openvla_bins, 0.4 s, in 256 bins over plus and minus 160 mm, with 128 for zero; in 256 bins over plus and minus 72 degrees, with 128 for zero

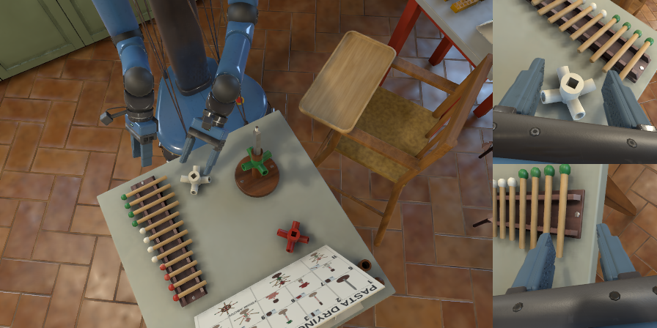R -297 -19 1075, -10 86 51, -62 -45 64, 48. L -140 1 1046, -39 90 19, -89 -42 19, 66. Base. Camera 1859, -3 -38 -93

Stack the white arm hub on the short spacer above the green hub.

128 128 128 128 128 128 130 125 135 134 128 128 128 178 128 128 128
